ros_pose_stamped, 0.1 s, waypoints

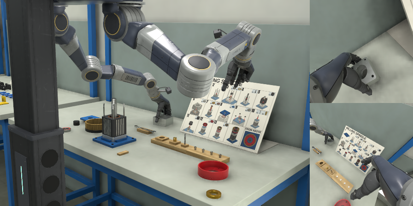R 463 -350 1153, -8 33 -94, 97 25 0, 96, tips 15 -12 123, 24 106 124, 6 106 126, -10 41 66, -22 39 59. L 690 185 884, 0 0 -100, -99 -16 0, 96, tips 15 9 124, 21 -103 125, 4 -103 125, -12 -104 122, -28 -103 103. Base. Camera -664 -1069 1382, 70 68 -22, 70 -72 1
right_pose: {position: {x: 0.4634, y: -0.3495, z: 1.1525}, orientation: {x: -0.601, y: -0.780, z: -0.108, w: 0.137}}
right_gripper: {position: 0.0960}
right_thumb: {thumb_x: 0.0145, thumb_y: -0.0124, thumb_z: 0.1225}
right_index: {index_x: 0.0238, index_y: 0.1055, index_z: 0.1244}
right_middle: {middle_x: 0.0058, middle_y: 0.1061, middle_z: 0.1259}
right_ring: {ring_x: -0.0098, ring_y: 0.0407, ring_z: 0.0656}
right_little: {little_x: -0.0217, little_y: 0.0394, little_z: 0.0592}
left_pose: {position: {x: 0.6904, y: 0.1853, z: 0.8838}, orientation: {x: -0.760, y: 0.650, z: 0.002, w: 0.001}}
left_gripper: {position: 0.0960}
left_thumb: {thumb_x: 0.0147, thumb_y: 0.0093, thumb_z: 0.1239}
left_index: {index_x: 0.0211, index_y: -0.1029, index_z: 0.1251}
left_middle: {middle_x: 0.0043, middle_y: -0.1032, middle_z: 0.1255}
left_ring: {ring_x: -0.0122, ring_y: -0.1037, ring_z: 0.1218}
left_little: {little_x: -0.0282, little_y: -0.1026, little_z: 0.1032}
base: {forward: 0.0000, left: 0.0000, turn_left: 0.000}

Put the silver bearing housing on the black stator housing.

right_pose: {position: {x: 0.4639, y: -0.3494, z: 1.1523}, orientation: {x: -0.602, y: -0.778, z: -0.112, w: 0.139}}
right_thumb: {thumb_x: 0.0146, thumb_y: -0.0133, thumb_z: 0.1223}
right_index: {index_x: 0.0238, index_y: 0.1055, index_z: 0.1246}
right_middle: {middle_x: 0.0059, middle_y: 0.1063, middle_z: 0.1258}
right_ring: {ring_x: -0.0098, ring_y: 0.0407, ring_z: 0.0657}
right_little: {little_x: -0.0209, little_y: 0.0397, little_z: 0.0593}
left_pose: {position: {x: 0.6907, y: 0.1856, z: 0.8833}, orientation: {x: -0.760, y: 0.650, z: -0.003, w: -0.003}}
left_gripper: {position: 0.0872}
left_thumb: {thumb_x: 0.0147, thumb_y: 0.0033, thumb_z: 0.1249}
left_index: {index_x: 0.0211, index_y: -0.0969, index_z: 0.1261}
left_middle: {middle_x: 0.0043, middle_y: -0.0992, middle_z: 0.1255}
left_ring: {ring_x: -0.0122, ring_y: -0.0997, ring_z: 0.1218}
left_little: {little_x: -0.0282, little_y: -0.1016, little_z: 0.1042}
base: {forward: -0.0002, left: 0.0001, turn_left: 0.000}
